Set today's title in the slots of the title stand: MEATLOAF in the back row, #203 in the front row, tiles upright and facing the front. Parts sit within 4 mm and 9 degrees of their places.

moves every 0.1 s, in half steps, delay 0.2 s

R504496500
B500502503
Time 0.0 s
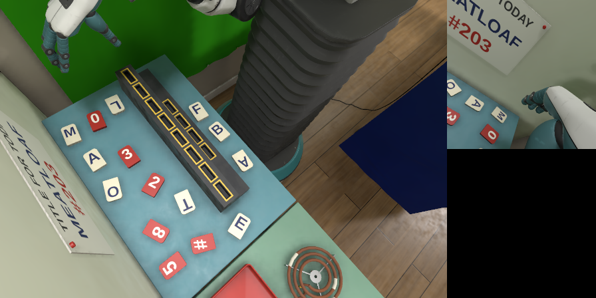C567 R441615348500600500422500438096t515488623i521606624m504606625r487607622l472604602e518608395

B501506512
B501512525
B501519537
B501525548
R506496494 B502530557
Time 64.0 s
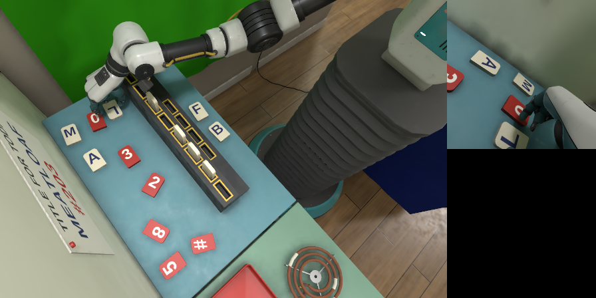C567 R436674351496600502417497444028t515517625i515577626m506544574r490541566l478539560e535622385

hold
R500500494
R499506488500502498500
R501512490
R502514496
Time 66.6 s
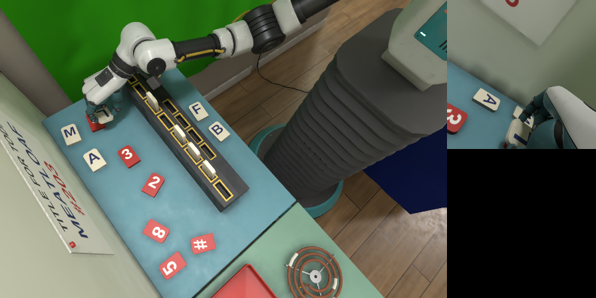C567 R437663337480595475425468442021t515522625i515572625m506544567r490540560l479539553e539629391

R573416441428492523500
R579418458427498517500
R580424476427502511500m500501499r499501499l500501499
R577432492428508503500
R574440508428514493500
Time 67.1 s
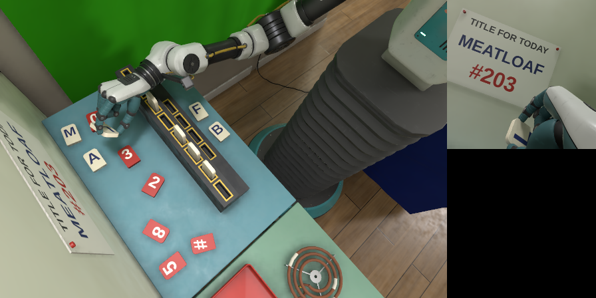C567 R451642318465558427442425468021t515522625i515572625m506544563r490542557l479541552e551640401

R569452519433518485500
R554466526445516484500
R538478525459514483500
R528486524467514483500
R526494528467516480500
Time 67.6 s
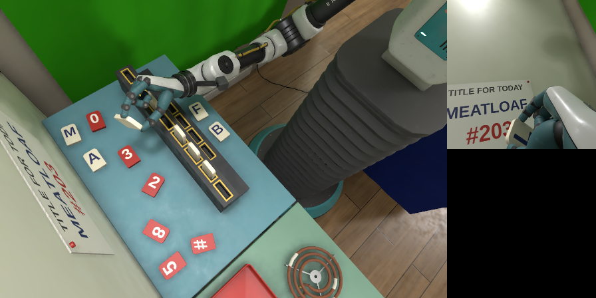C567 R465629319457516411439423516021t515522625i515572625m506545562r490542556l478541551e565647408

R531510538458522469500
R536526549453526458500
R540548551454530450500
R536562549460530447500
R531570536468528449500
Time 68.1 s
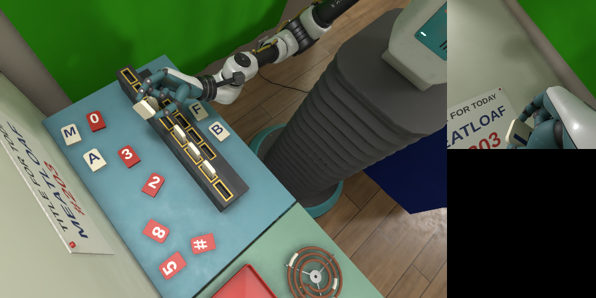C567 R473629329442496418429452552021t515522625i515572625m506545562r490542556l478541551e574651412

R524568526475524456500
R515556511484516469500
R506540502491508481500
R500520500497504492500
hold
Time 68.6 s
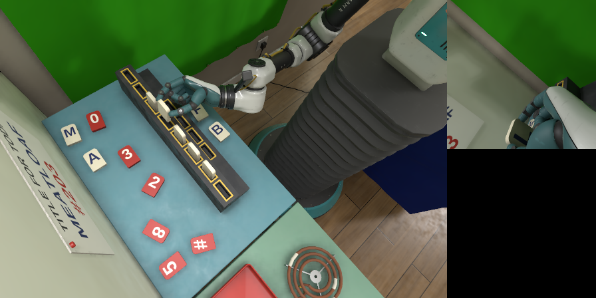C567 R479644338426501433433494574021t515522625i515572625m506545562r490542556l478541551e585653411

hold
R502496498
hold
hold
hold
R500496496
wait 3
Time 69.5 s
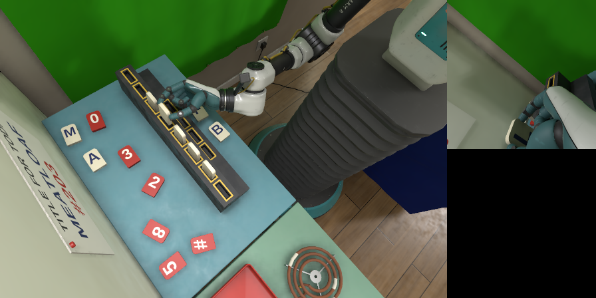C567 R479649338424504435435500576021t515522625i515572625m506545562r490542556l478541551e585654409

R502500500
R504504500
R504512498
R504518498
R502520498500498500500
R502516500
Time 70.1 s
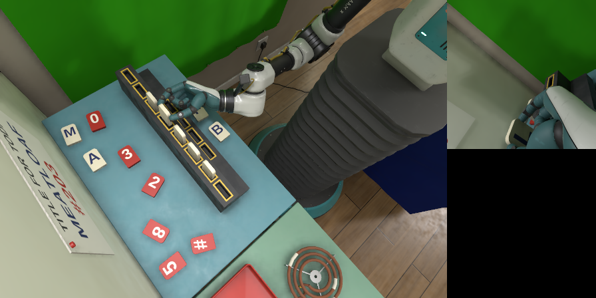C567 R479650338424504435435500576021t515522625i515572625m506545562r490542556l478541551e586654409

R500510500
R502506500
R502500498
hold
hold
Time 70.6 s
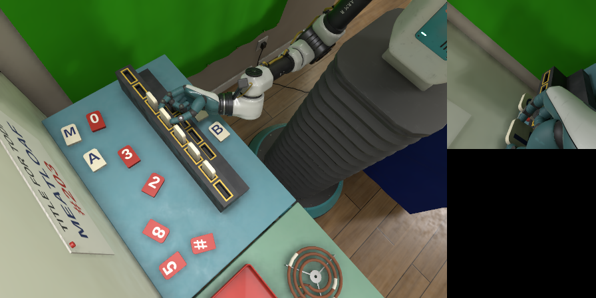C567 R479654338425504434434500575021t515522625i515572625m506545562r490542556l478541551e586654409

Rt500506499i501494499
Rt501500500i500499500
Rt500498500i500502500
Rt500496500i500504500
Rt500496500i500504500
Rt500496500i500502500m500500501r500500501l500500501
Rt500498500m500499505r500500502l500500503
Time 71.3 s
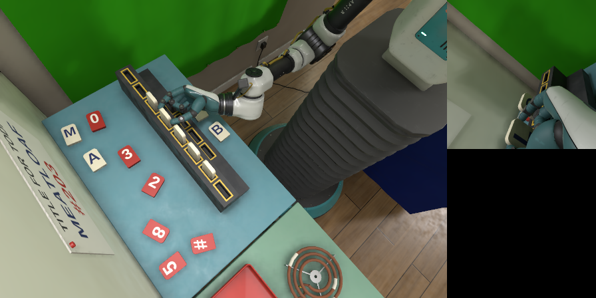C567 R479654338425504434434500575025t515520625i515575625m506545562r490542556l478541551e587654409

Rm500499506r500498506l500499503
R510492507m500500506r500499504l501498505
R525482520502500502500m500500506l500499503
R531480536509490511500m500500505r500500502l500500503
R525484546520472526500
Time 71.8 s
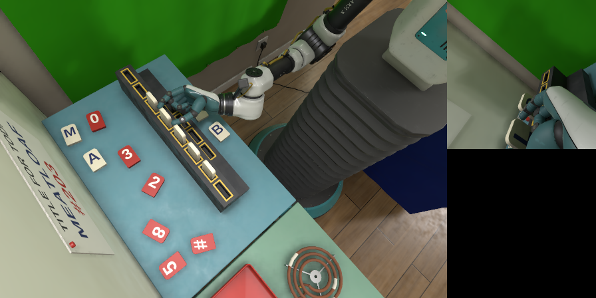C567 R480654338425504434434500575029t515516625i515577625m506544568r490541561l478540555e587654409

R517490539530456534500m500500502r500500502l501500502
R512492521531444536500r500500502
R516496503532440530500r500500502
R519500491534438523500l500499501
R523506488537440515500r500499501
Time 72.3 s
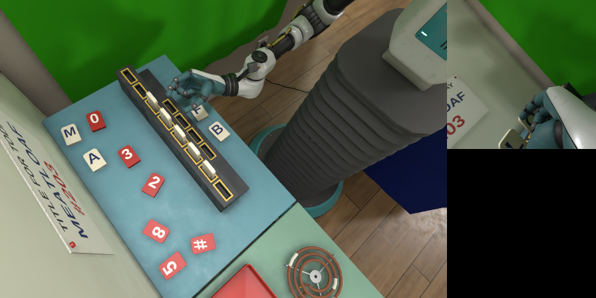C567 R485651346440503420422478558029t515516625i515577625m506544574r490541564l478540558e585648432

R523512490535444509500
R523516492538450503500l501500500
R520518496538458499500e445444542
R518514501536464497500
R518516505534466497500
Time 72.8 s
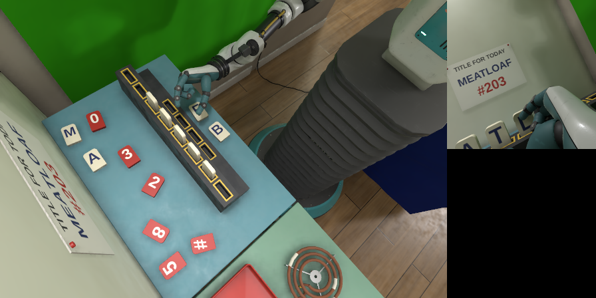C567 R492655344488527404410456499029t515516625i515577625m506544574r490540566l478539559e575637445

R515520509538470495500
R511522515545474493500
R508524523549476492500
R501528536557480490500
R495532546561486491500
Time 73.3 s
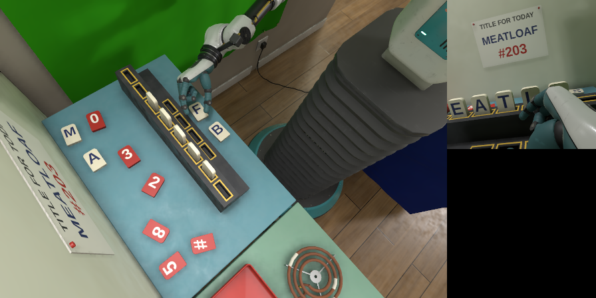C567 R497661346513553416414465464029t515516625i515577625m506544574r490540566l479539559e566627452

R490530549555492494500
R491530541542498495500
R494530528528500496500
R497526514516500497500
R500514504
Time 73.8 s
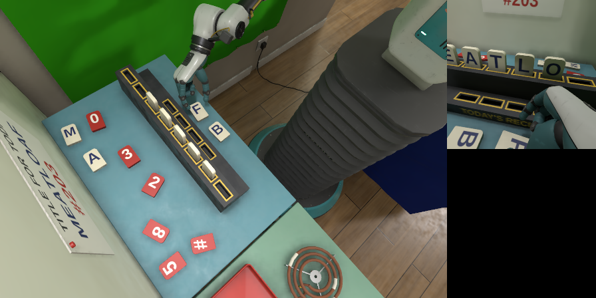C567 R496671359528584453418495443029t515516625i515577625m506544574r490540566l479539559e560622452

R502504500
hold
hold
R502508498500500502500t500499500i500502500
R500518498
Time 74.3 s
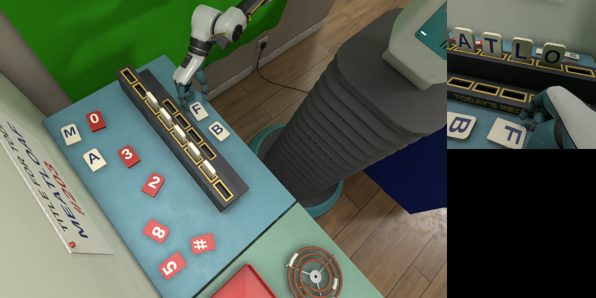C567 R496675361529586459418500443029t515516625i515577625m506544574r490540566l479539559e560625450

R500522498
R502518498
R502512498
hold
hold
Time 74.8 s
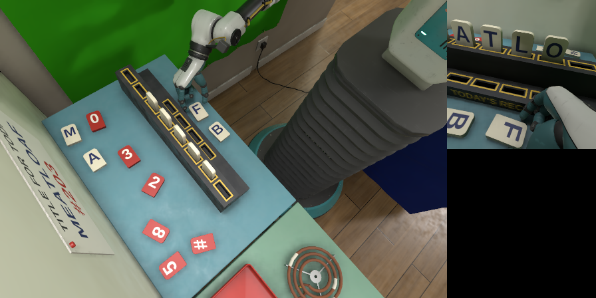C567 R495678361528587459418500443030t515516625i515579625m506544574r490540566l479539559e562628448

R502498498
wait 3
Rt500506500i500495500
hold
Ri500495500
Rt500505500i500495500
Rt499505500i500495500
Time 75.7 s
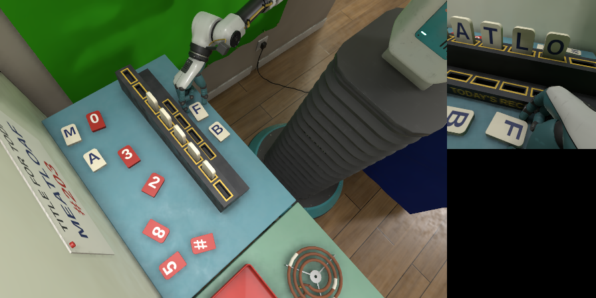C567 R496680361528587459418500443025t515519625i515575625m506544574r490540566l479539559e563629447

Rt499502499i500498499
Rt500507498i501494498m500500498r500501499l500500499
Rt500511498i501489498m500500497r500500497l500500497
R500492498t501511498m500500497l501500497
R500470496502498502500t501509498i501491499m500500497r500500497
R498446496501492508500t501507499i501493499m500500497r500500497l501501498
